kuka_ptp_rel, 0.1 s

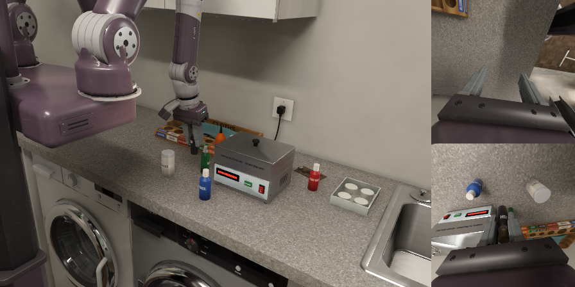R joints -1 34 29 124 2 -20 -2, 363 -186 157, 23 -1 -97, -2 100 -2, 24. L joints 17 13 42 93 0 32 73, 402 294 255, 0 0 -100, -100 1 0, 70. Torso joints 961. Base. Camera -423 -793 579, 76 51 -40, 57 -82 5

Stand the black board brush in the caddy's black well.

R: PTP_REL {A1 -1.65, A2 0.75, A3 -0.85, A4 -1.73, A5 0.27, A6 1.56, A7 -0.29}
R: GRIP(21.4)
